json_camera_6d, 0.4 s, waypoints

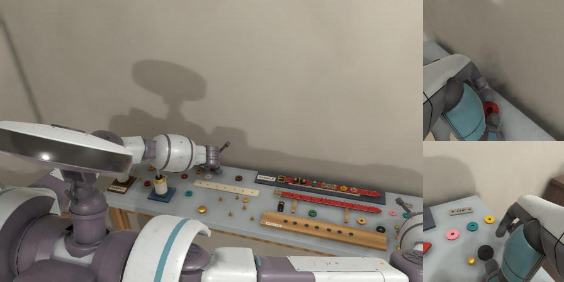R 729 322 1376, -10 52 85, 92 -28 27, 29, tips 24 24 133, 25 92 136, 9 54 93. L 10 131 1776, 37 56 74, 68 37 -63, 14, tips 24 -33 133, 26 -79 135, 9 -54 93. Camera 1934, -7 -82 -57
{"right": {"position": [0.729, 0.322, 1.376], "rotation": [-0.377, -0.809, 0.451, 0.921, -0.278, 0.273], "gripper": 0.029, "thumb": [0.024, 0.024, 0.133], "index": [0.025, 0.092, 0.136], "middle": [0.009, 0.054, 0.093]}, "left": {"position": [0.010, 0.131, 1.776], "rotation": [0.627, -0.739, 0.246, 0.683, 0.370, -0.630], "gripper": 0.014, "thumb": [0.024, -0.033, 0.133], "index": [0.026, -0.079, 0.135], "middle": [0.009, -0.054, 0.093]}}

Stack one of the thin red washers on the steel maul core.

{"right": {"position": [0.729, 0.322, 1.376], "rotation": [-0.377, -0.809, 0.451, 0.921, -0.278, 0.273], "gripper": 0.029, "thumb": [0.024, 0.023, 0.134], "index": [0.025, 0.092, 0.136], "middle": [0.009, 0.054, 0.093]}, "left": {"position": [0.010, 0.127, 1.773], "rotation": [0.630, -0.737, 0.243, 0.680, 0.372, -0.632], "gripper": 0.000, "thumb": [0.025, -0.036, 0.132], "index": [0.027, -0.075, 0.134], "middle": [0.009, -0.054, 0.090]}}
